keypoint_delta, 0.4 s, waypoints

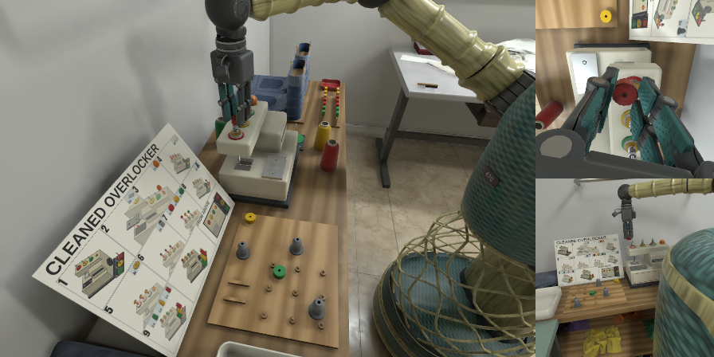R -77 345 631, 0 100 0, -88 0 47, 27. Base. Camera 617, 0 66 75, 100 0 0

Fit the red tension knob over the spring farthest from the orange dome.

R491501526496500502503500496
